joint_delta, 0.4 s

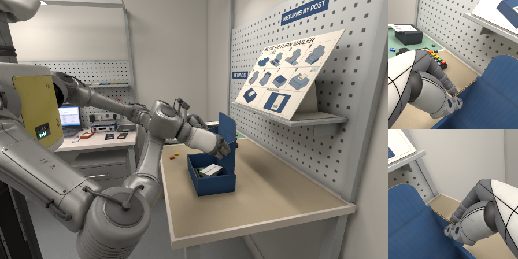R joints 48 35 -59 116 -2 -99 147, 694 -105 166, 69 39 -61, 49 -87 0, 0, tips 18 45 134, 17 60 136, 7 49 68, -11 47 60. L joints 52 40 -65 117 3 -96 153, 698 107 166, 67 -41 -61, -52 -85 0, 0, tips 17 -42 134, 18 -57 135, 7 -49 68, -11 -46 60. Torso joints 731. Base. Camera 455 -704 425, 21 94 -28, 98 -22 -2

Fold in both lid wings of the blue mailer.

R459493460538451477525500t501520492i505476489m500500500r500500500 L431473499536426471486500t503480492i504522490m500500500r500501501 T501 B500500500
